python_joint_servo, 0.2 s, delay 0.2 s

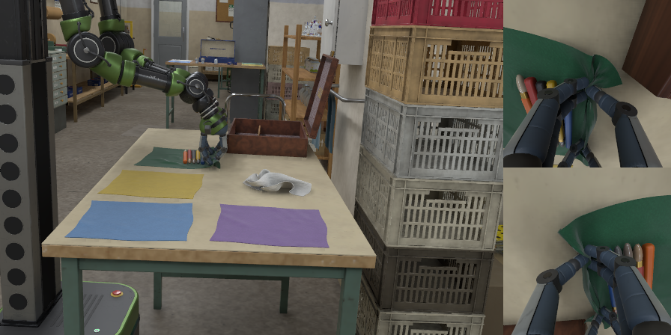R joints -22 6 70 -24 -42 -142, 527 -76 868, 0 0 -100, -100 6 0, 0, tips 0 -6 146, 12 5 147, -12 5 147. L joints -22 5 73 -23 -42 -143, 516 76 869, 0 0 -100, 100 5 0, 0, tips 0 6 147, 12 -6 148, -12 -6 148. Torso joints 834. Base. Camera 666 -1804 1286, -1 97 -25, 100 2 5
right.servo_j([-0.377, 0.112, 1.226, -0.418, -0.733, -2.474])
right.gripper.move(0.000)
right.move_thumb(0.000, -0.006, 0.146)
right.move_index(0.012, 0.005, 0.147)
right.move_middle(-0.012, 0.005, 0.147)
left.servo_j([-0.385, 0.081, 1.268, -0.408, -0.741, -2.488])
left.gripper.move(0.000)
left.move_thumb(0.000, 0.006, 0.147)
left.move_index(0.012, -0.006, 0.148)
left.move_middle(-0.012, -0.006, 0.148)
torso.move(0.834)
base.move(0.000, 0.000, 0.000)

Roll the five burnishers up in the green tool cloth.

right.servo_j([-0.359, 0.101, 1.255, -0.397, -0.743, -2.508])
right.move_thumb(0.000, 0.012, 0.136)
right.move_index(0.012, -0.009, 0.140)
right.move_middle(-0.012, -0.010, 0.140)
left.servo_j([-0.393, 0.087, 1.275, -0.409, -0.757, -2.485])
left.move_thumb(0.000, -0.013, 0.137)
left.move_index(0.012, 0.009, 0.141)
left.move_middle(-0.012, 0.011, 0.140)
